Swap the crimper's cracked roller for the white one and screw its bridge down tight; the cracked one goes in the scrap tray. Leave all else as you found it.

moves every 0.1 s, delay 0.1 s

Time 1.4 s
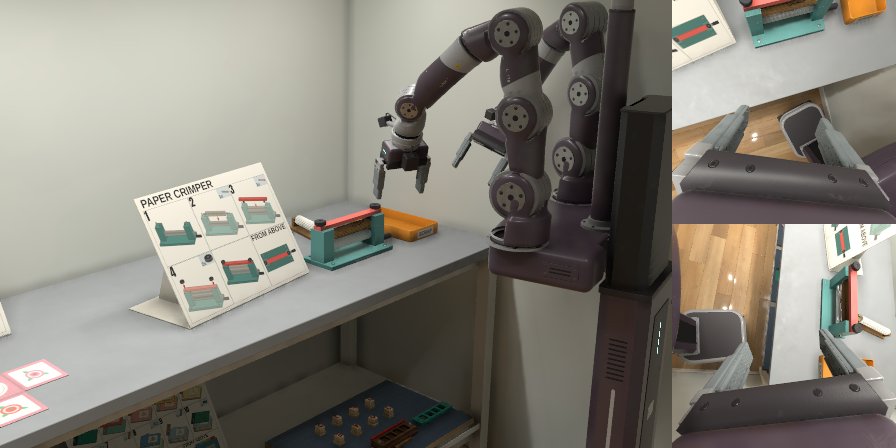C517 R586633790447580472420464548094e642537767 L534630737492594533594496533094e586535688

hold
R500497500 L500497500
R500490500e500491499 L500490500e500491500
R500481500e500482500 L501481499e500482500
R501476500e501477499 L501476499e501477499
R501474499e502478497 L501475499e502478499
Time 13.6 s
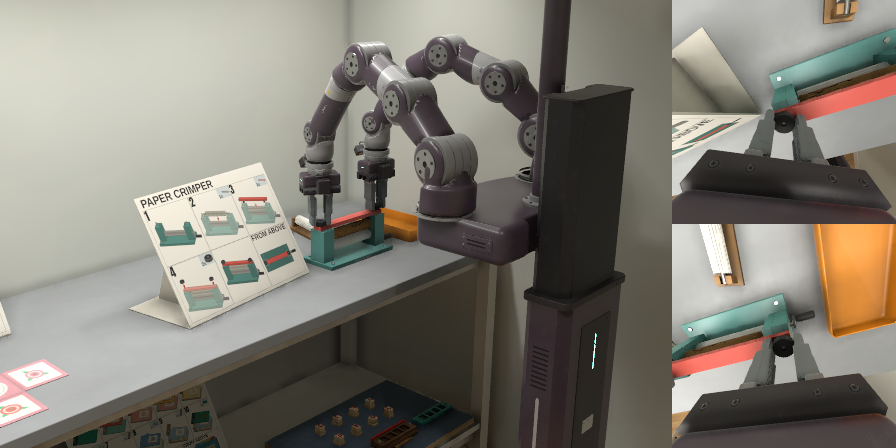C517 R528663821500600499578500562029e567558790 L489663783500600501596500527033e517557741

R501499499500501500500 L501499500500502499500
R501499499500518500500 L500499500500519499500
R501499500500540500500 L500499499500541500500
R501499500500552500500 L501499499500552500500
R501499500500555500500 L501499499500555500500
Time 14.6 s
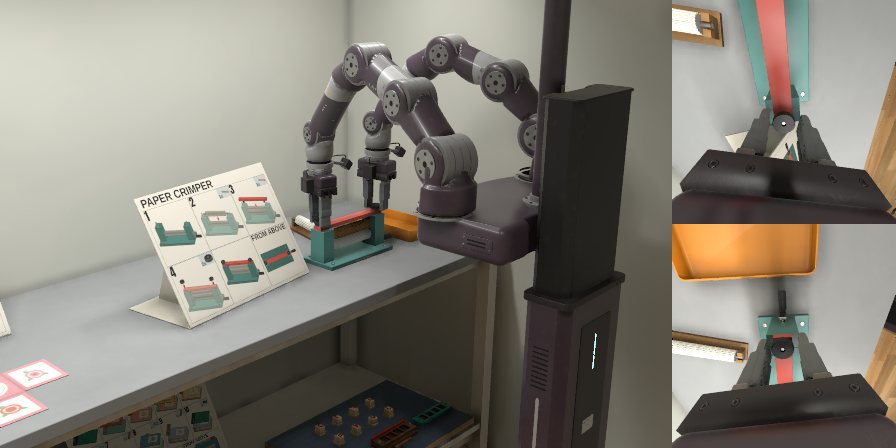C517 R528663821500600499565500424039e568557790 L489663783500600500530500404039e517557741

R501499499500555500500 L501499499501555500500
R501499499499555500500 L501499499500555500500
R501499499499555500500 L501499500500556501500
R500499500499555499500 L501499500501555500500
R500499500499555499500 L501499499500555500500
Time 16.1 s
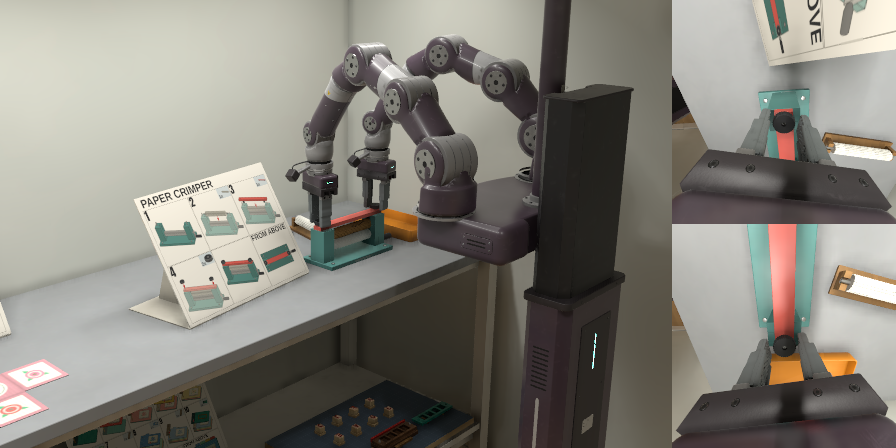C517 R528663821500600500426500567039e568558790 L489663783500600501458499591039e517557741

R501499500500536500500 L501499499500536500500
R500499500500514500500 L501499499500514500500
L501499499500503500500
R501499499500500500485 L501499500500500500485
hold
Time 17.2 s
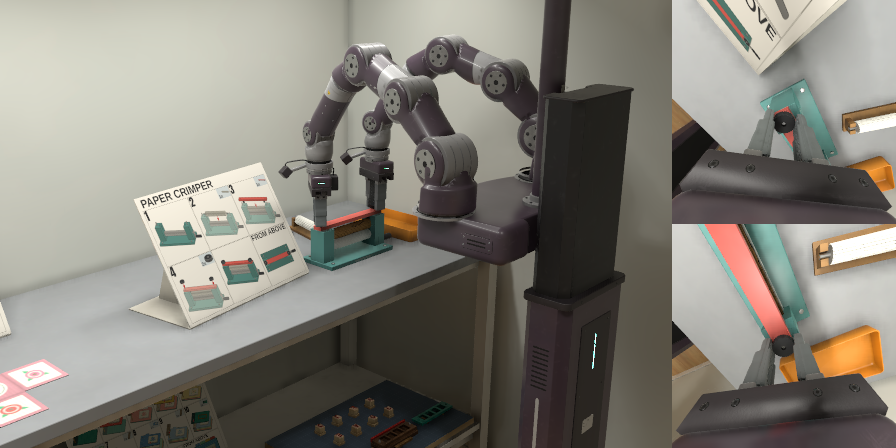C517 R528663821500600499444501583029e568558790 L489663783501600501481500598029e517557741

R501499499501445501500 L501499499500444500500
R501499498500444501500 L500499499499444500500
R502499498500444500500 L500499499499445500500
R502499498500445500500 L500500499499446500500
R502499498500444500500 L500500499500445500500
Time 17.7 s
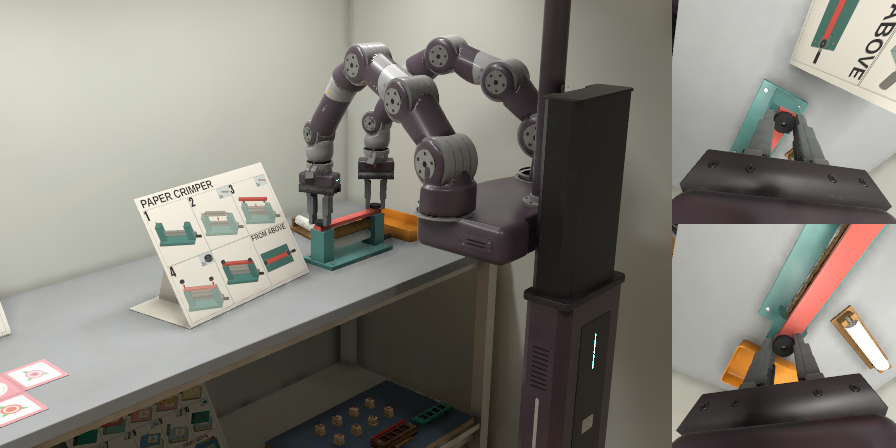C517 R528663822500600500400500494029e568558790 L489663783500600501406500533029e517557740

R503499498500445500500 L500500499500445500500
R503499498501444500500 L500500499500445500500
R503500498500445500500 L500500499500445500500
R504500498500444500500 L500500499500444499500
R504500499500444499500 L500500499500445499500
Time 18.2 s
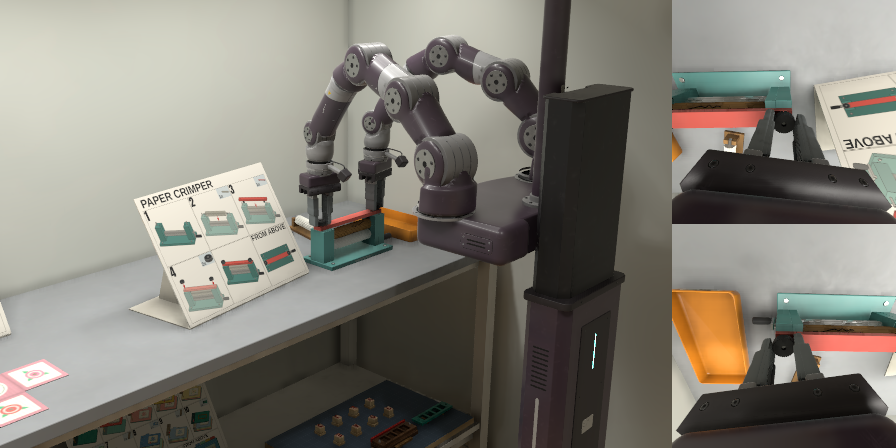C517 R527663821499600500454499411029e568558790 L489663783500600501423500436029e517557740

R504500499501445499500 L500500499500445500500
R504500499501444499500 L500500499500445500500
R504500500501444499500 L500500499500445500500
R504500500501444500500 L500500499499445500500
R504500500501444500500 L500500499499445500500
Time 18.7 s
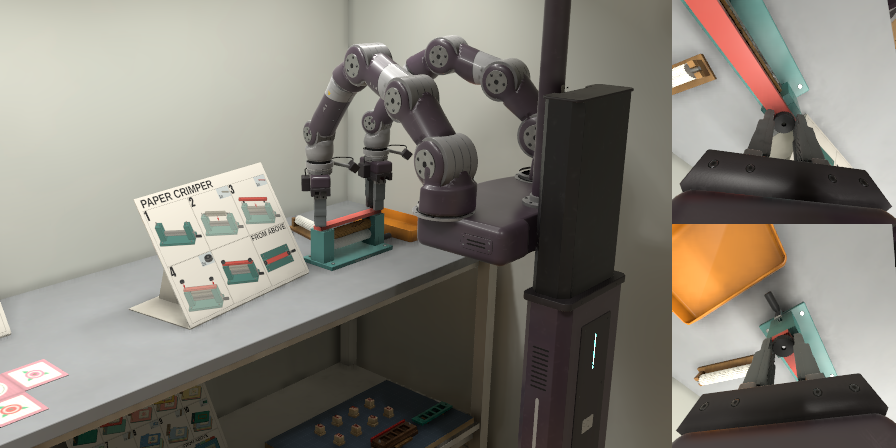C517 R527662821499600499562499422029e568558790 L489663783500600501526501404029e517557740

R504500501502445500500 L500500499499445500500
R503500501502445500500 L500500499499444500500
R503500501501445500500 L500500499499445500500
R503500501501444500500 L500500499499445500500
R503500501501444501500 L500500499499445500500
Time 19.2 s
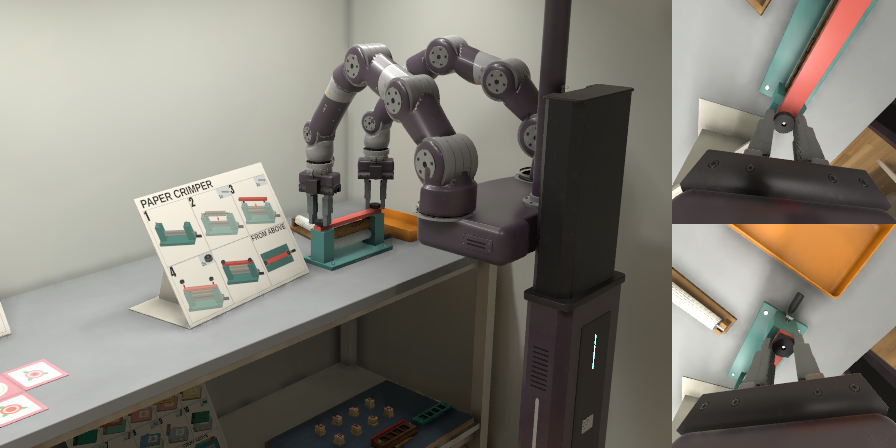C517 R528662821500600499600500503029e568558790 L489663783500600501593500464029e517558740

R502500501501446501500 L500500499500447500500
R502500501501463501500 L500500499500464500500
R502500501501485500500 L500500499500485500500
hold
hold
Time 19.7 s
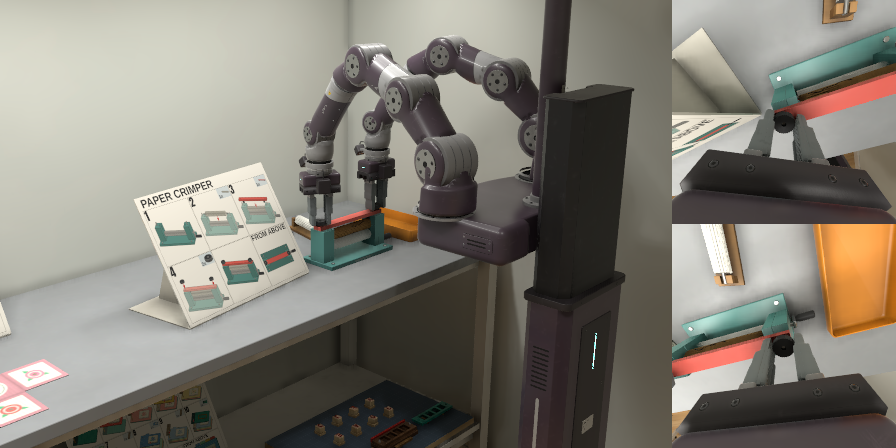C517 R528662821500600499578501562029e568558790 L489663783500600501596500527029e517558740

R501499500500500500500 L501499500500500500500
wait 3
R501499500500500500510 L501499500500500500510
hold
L501499499500501500500
R501500499500514500500 L501500498500515500500
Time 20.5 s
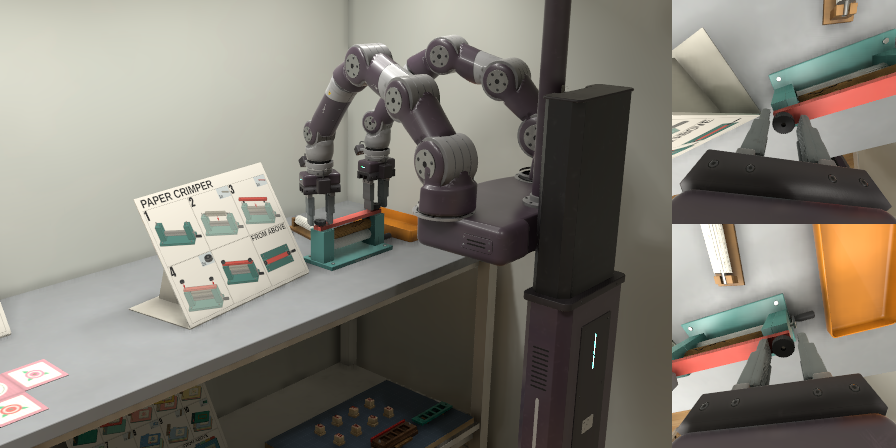C517 R528662821500600499578501562039e568558790 L489662783500600501596500527039e517558740

R501500499500537500500 L500500498500537500500
R501499500500551500500 L500500499500551500500
R501499500500555500500 L500499499500555500500
R501499499499556499500 L501499499500556500500
R501499499499555499500 L501499499501555500500
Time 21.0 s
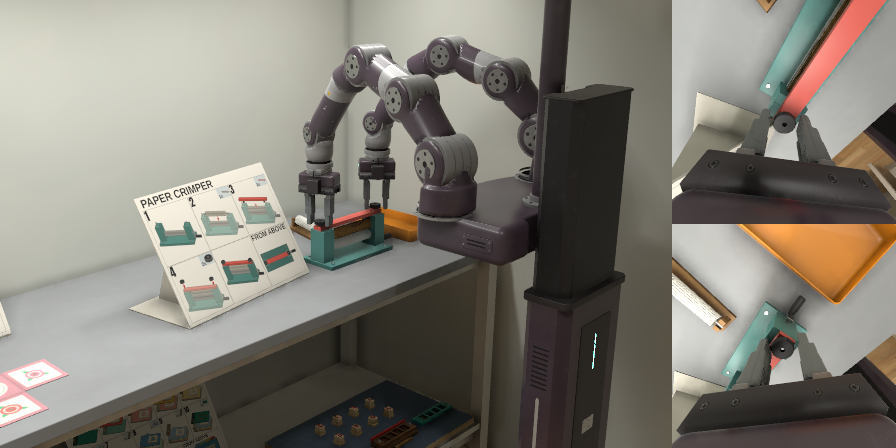C517 R528663821500600500599500490039e568558790 L489663783500600500587500451039e517558740

R501499500500555500500 L501499500501554500500
R500499499500555500500 L501499499500555500500
R500499499500555500500 L501499499500555500500
R501500499499555500500 L500499499501555500500
R501499499499555500500 L500499499501555500500
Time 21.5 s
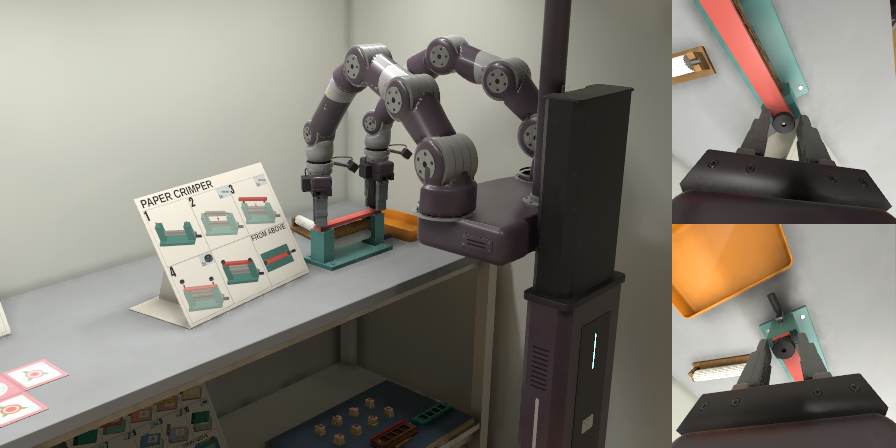C517 R528663821500600500542500409039e568558790 L489663783500600501503501400039e517558740

R501499499499554499500 L501500499500555500500
R500499499500555499500 L501500500500556501500
R501499500500555500500 L501499500500555501500
R501499500500555500500 L501499499500555500500
R501499499499555500500 L501499499500555500500
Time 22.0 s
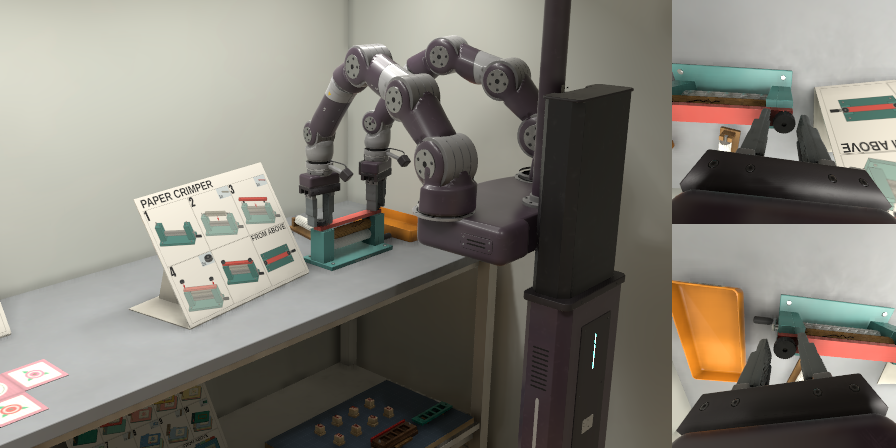C517 R528663821500600500443500418039e568558790 L489663783500600501415500447039e517558740

R500499499499555500500 L500499499501555500500
R500499499500556500500 L500499499501555500500
R501499499500555500500 L500499499500555500500
R501499499500555500500 L501499499500555501500
R501499500500555500500 L501499500501555501500
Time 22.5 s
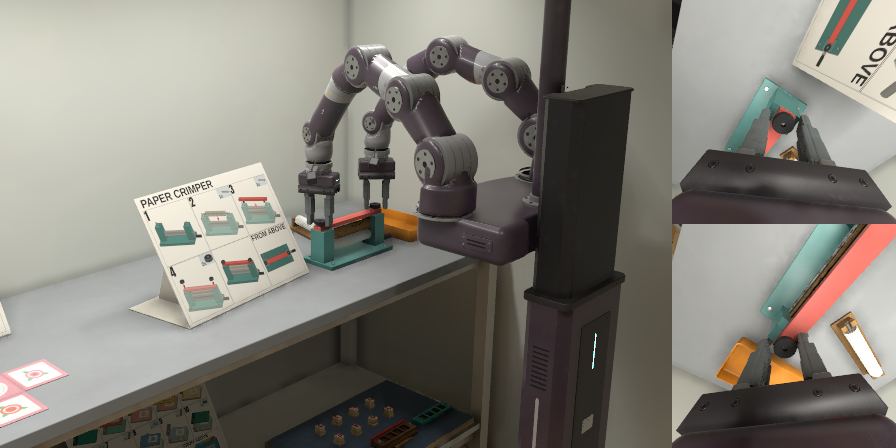C517 R528663821500600500400500507039e568558790 L489663783501600500411500546039e517558740

R501500499499555500500 L501499500501555500500
R501499499499555500500 L500499499500555500500
R501499499500555500500 L500499499500555501500
R500499500500540500500 L501499499501540500500
R500499499500519500500 L501499499501519500500
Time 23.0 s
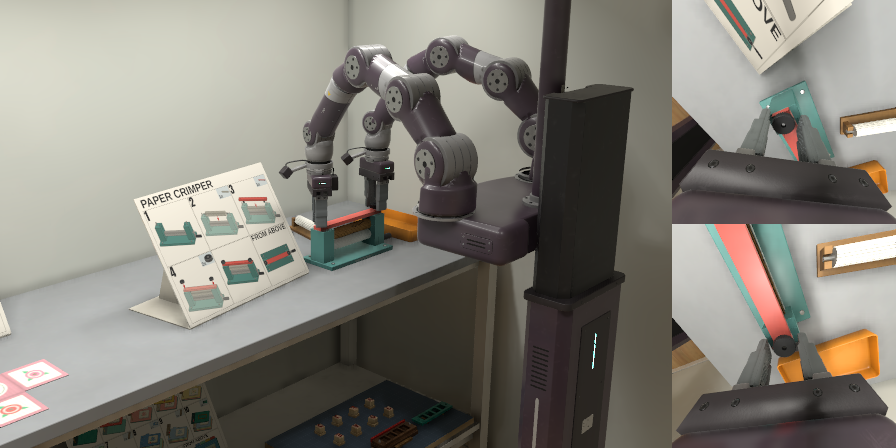C517 R528663821500600499457501590039e568558790 L489663783501600501497499600039e517558740

R501499499
R501499499501500500485 L501499499500500500485
hold
hold
hold
R501499499500499500494 L501499499500499500494
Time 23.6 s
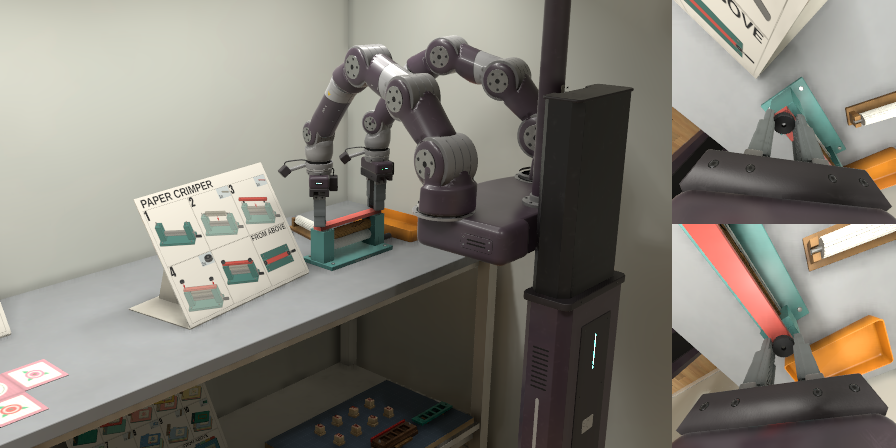C517 R528663821500600500461500592029e568558790 L489663783500600501501499600028e517558740

R501499499500485500500 L501499499500485500500
R501499499500463500500 L501499499500463500500
R501499499500450501500 L501499499499450500500
R501499498500446501500 L501499499499446500500
R501499498501445500500 L501499499499445500500
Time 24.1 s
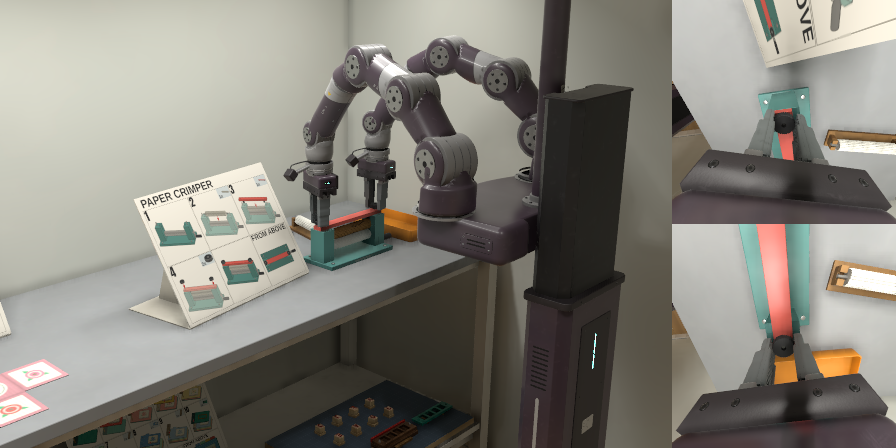C517 R528663821499600499418500557029e568558790 L489663783500600501447499585028e517558740

R502499498501444500500 L501499499499445499500
R502499498500444500500 L501499500500445499500
R502499498500445500500 L501499500500444499500
R503499498500445500500 L500499500500444499500
R503499498500445500500 L500499500500445499500
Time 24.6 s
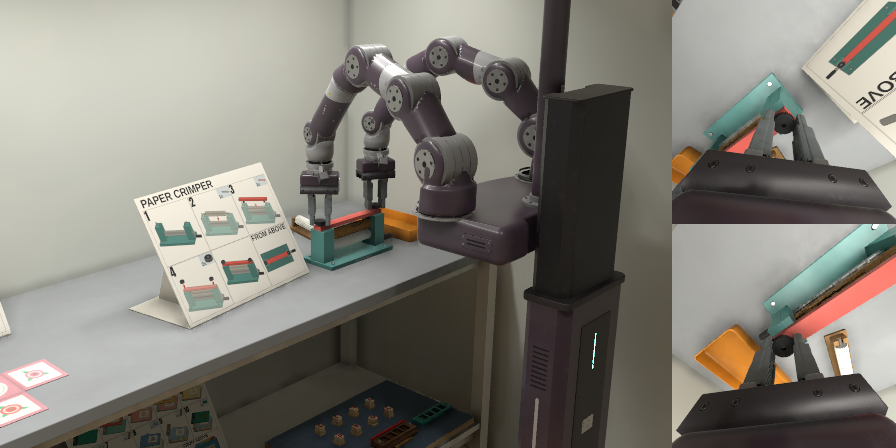C517 R528663822500600500414500449029e568559790 L489663783500600501401500487028e518558740

R503499498500444500500 L500499500499445499500
R504500498500444500500 L500499500500445499500
R504500499501445500500 L500499500500445500500
R504500499501445500500 L500499500500445500500
R504500499501445499500 L500499499500445500500
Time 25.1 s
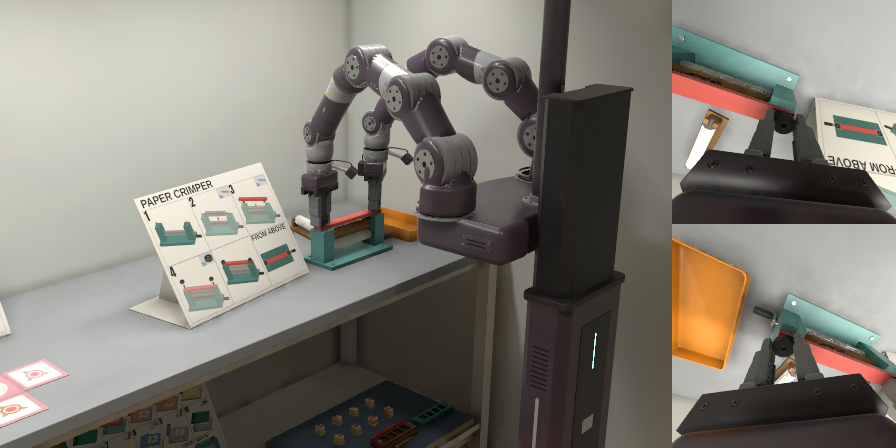C517 R527663821499600500500500400029e568558790 L489663783500600501461501408028e517558740

R504500500501444499500 L500499499500444500500
R504500500501445499500 L500499499500445500500
R504500500501445500500 L500499499499445500500
R504500501502445500500 L500499499499445500500
R503500501502444500500 L500499499499444500500
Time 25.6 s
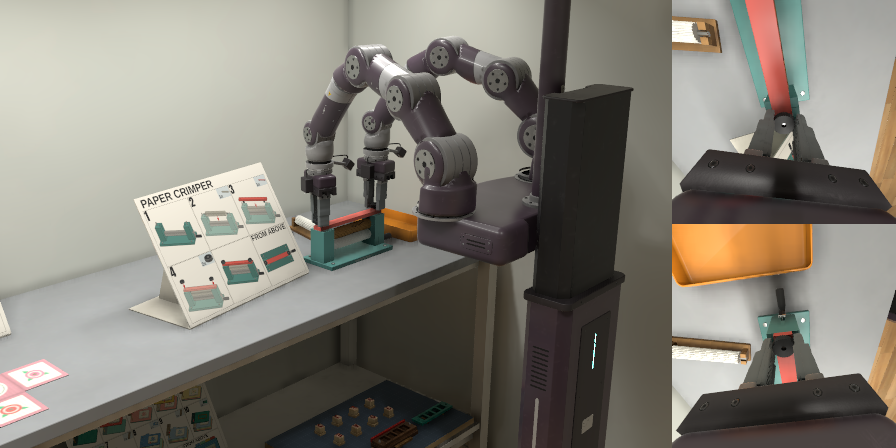C517 R528663821499600499586500450029e568558790 L489663783500600501560501420028e518558740

R503500501502445500500 L500499499499445500500
R503500501501445500500 L500499499499445500500
R503500501501445500500 L500499499499445500500
R502500501501445501500 L500499499499445499500
R502500501501458501500 L500499499499459499500
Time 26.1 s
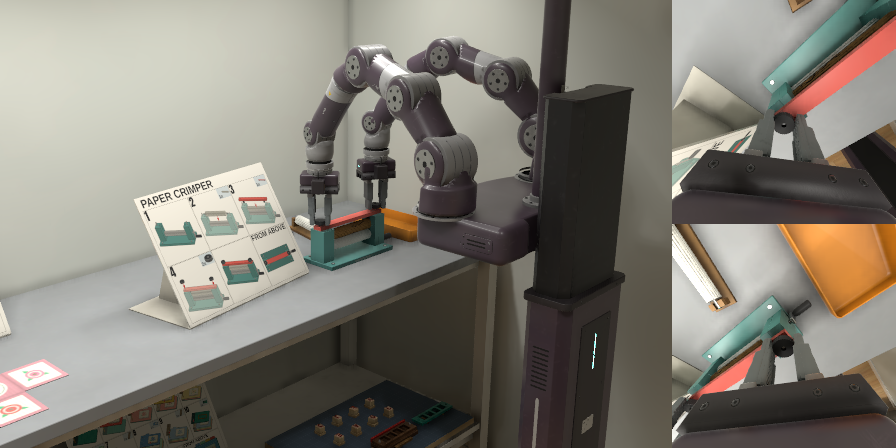C517 R528663821500600499592500539029e568559790 L489663783500600501600500500028e518558740

R502500501501480501500 L500500499500481500500
L500500499500495500500
hold
R501499500500500500500 L501499500
hold
hold
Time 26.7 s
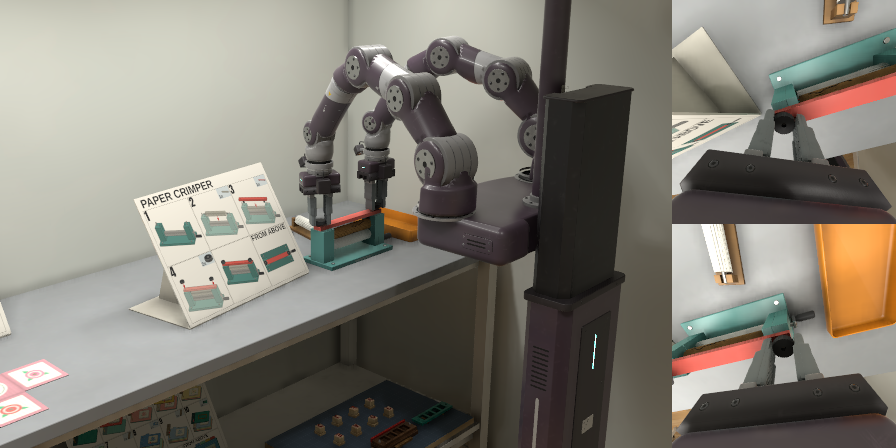C517 R528663821500600499578500563028e568558790 L489663783500600501596500527028e518558740

hold
hold
R501499500500500500511 L501499500500500500511
hold
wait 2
R501499499500504500500 L500499498500504500500
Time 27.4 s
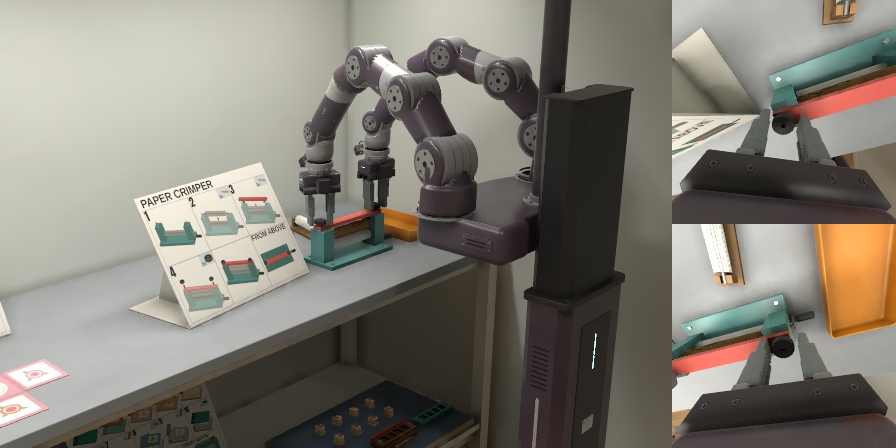C517 R528662821500600499578500563039e568558790 L489663783500600501596500527039e518558740

R501498499500512500500 L500498498500511500500
R501498500500524500500 L501497498500523500500
R501498500500539500500 L501498499500539500500
R501499499500549500500 L501499499500550500500
R501499499500553500500 L501499499501553500500
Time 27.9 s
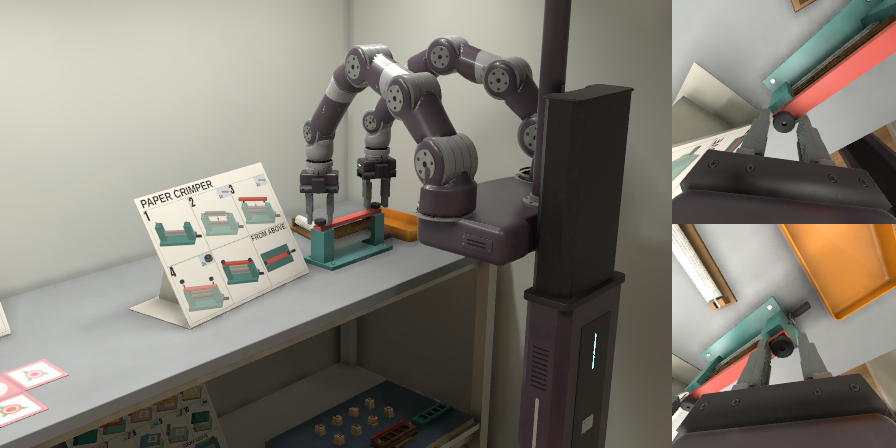C517 R528662821500600499597500522039e569558790 L489662783500600500598500482039e518558740

R500499499500554500500 L500499499501553500500
R500499499499554500500 L500499499500554500500
R501499499499553500500 L501499499500554500500
R501499500500553499500 L501499499500554500500
R501499500500554499500 L501499499500554500500
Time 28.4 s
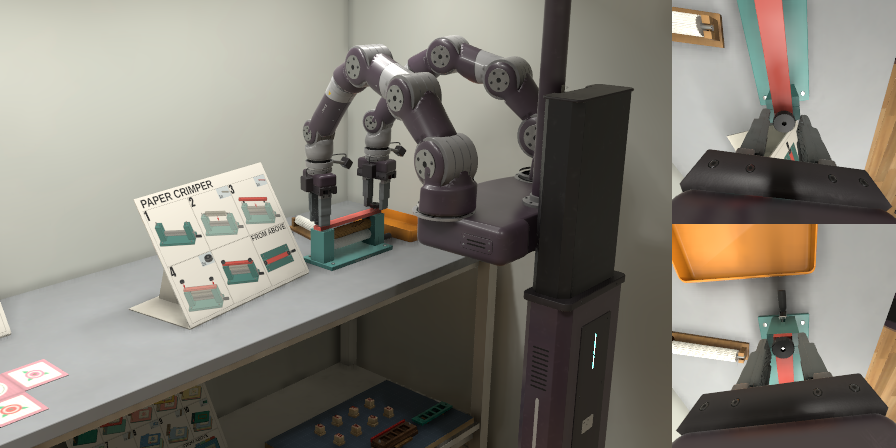C517 R528662821500600500564500423039e569558790 L489662783500600500528500404039e518558740

R500499499499553500500 L501499499501553500500
R501499499499554500500 L501500499501553500500
R501499499500553500500 L500499499500553500500
R501499499500553500500 L500499500500554500500
R500499499499553500500 L501499500500553500500
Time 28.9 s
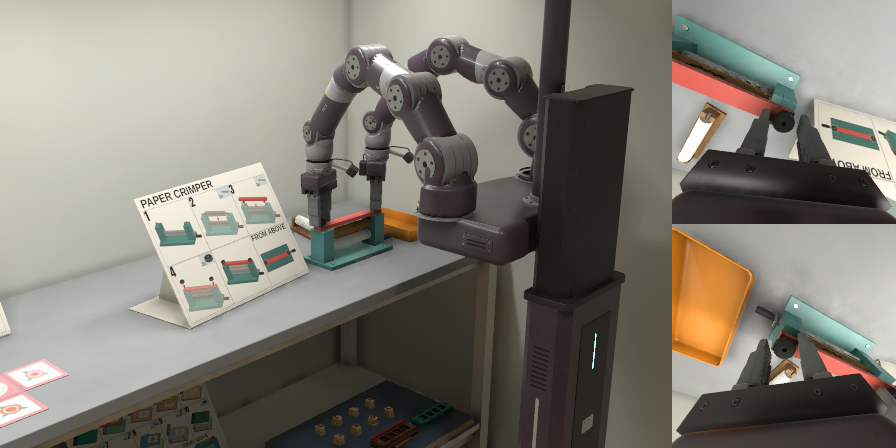C517 R528662821500600500468500405039e569558789 L489662783501600501433501425039e517558740

R501499500499553500500 L501499499501553501500
R501499500500554500500 L501499499501554501500
R501499499500554500500 L501499499500554500500
R500499499499553500500 L500499499500553500500
R500499499499553500500 L500499499500553500500
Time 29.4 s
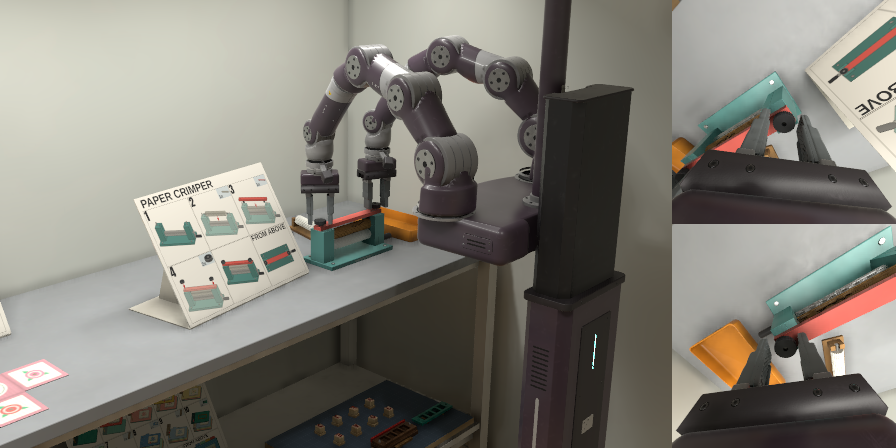C517 R528662821500600500406500466039e569558789 L489662783501600501400500506039e518558740

R501499499500554500500 L501499500501553500500
R501499499500554500500 L501499500501553501500
R501499499499553500500 L500499499501554501500
R501499500499553500500 L501499499500554500500
R500499500500554500500 L501499499500554500500
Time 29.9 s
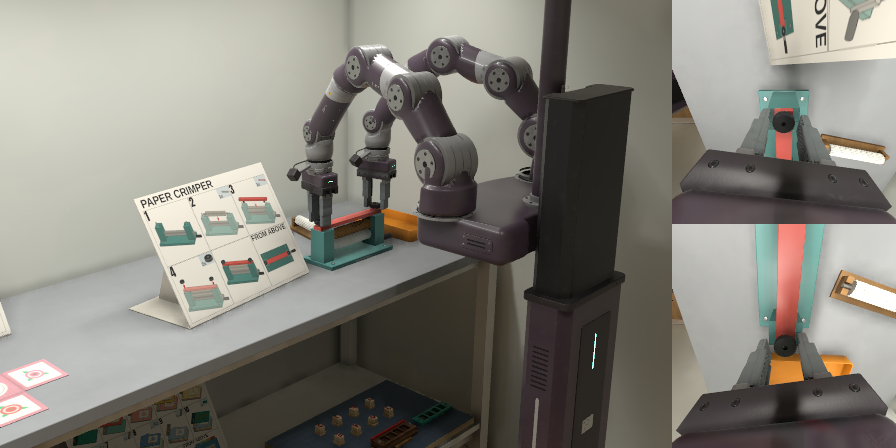C517 R528662821500600499428501569039e569558790 L489662783501600501461500592039e518558739

R500499499500544500500 L500499499501544501500
R501499499500522500500 L500499499501522501500
L501499499500506500500
hold
R500499499500499500485 L501499500500499500485
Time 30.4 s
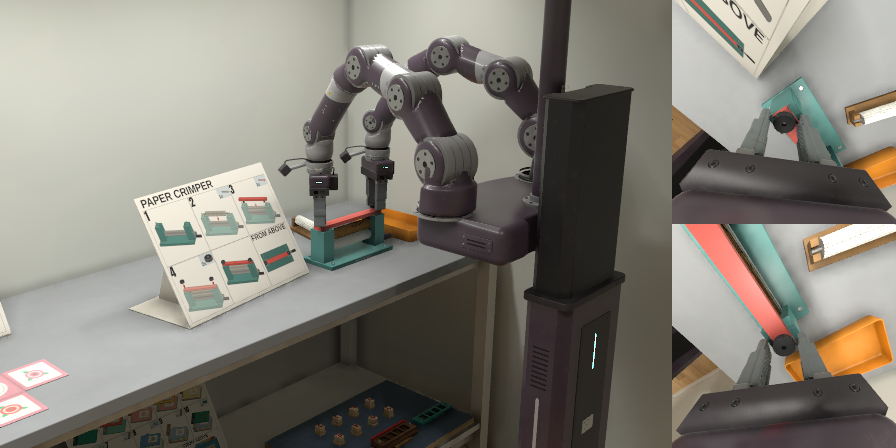C517 R528662821500600499461501592039e569558790 L489662783500600501501499600039e518558739

hold
R501499499500500500500
hold
R501499499500490500494 L500499499500490500494
R501499499500468500500 L500499499500468500500
R501499499501451500500 L500499499500451500500
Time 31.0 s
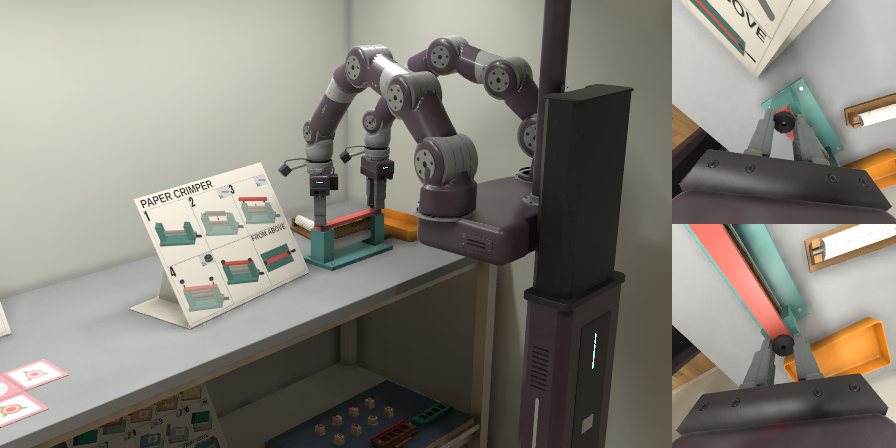C517 R528662821500600499450501587029e569558790 L489662783500600501488499599029e518558739

R501499499501445500500 L500499499500445500500
R501499498500445501500 L500499499499445500500
R502499498500445501500 L500499499499445500500
R502499498501445500500 L500499499500445500500
R502499498501444500500 L500499499500444500500
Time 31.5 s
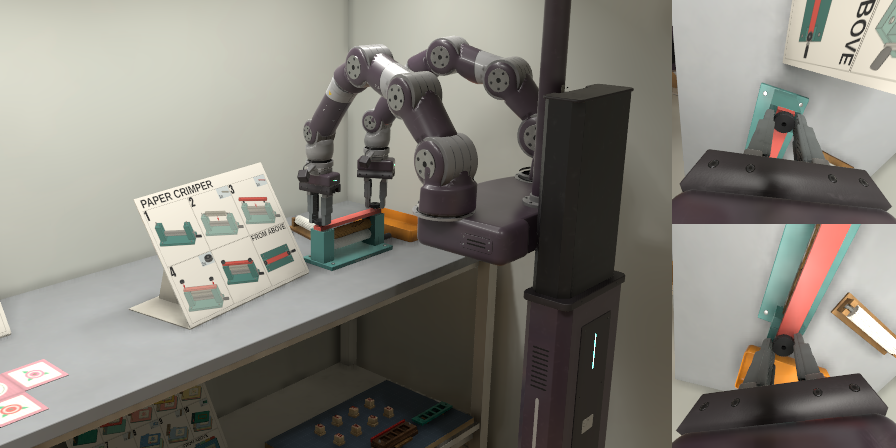C517 R528662822500600500400500503029e569558790 L489662783500600501409500542029e518558739

R503499498500444500500 L500499499500444499500
R503499498500444500500 L500499499500444499500
R503499498500445500500 L500499499500445500500
R504499498500445499500 L500499499500445500500
R504499499501445499500 L500499499500445500500
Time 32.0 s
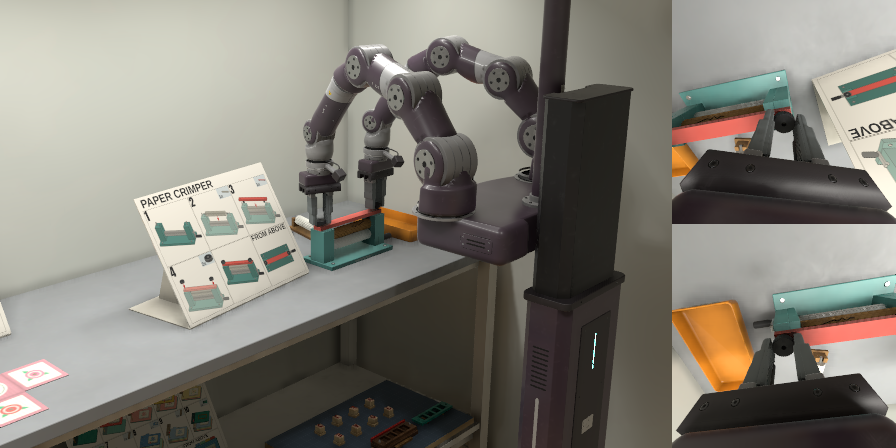C517 R527662821499600499447499415029e569558790 L489662783500600501418501443029e518558739

R504499499501445499500 L500499499500445500500
R504500499501445499500 L500499499500445500500
R504500500501444500500 L500499499499444500500
R504500500501444500500 L500500499499444500500
R504500500502445500500 L500500499500445500500
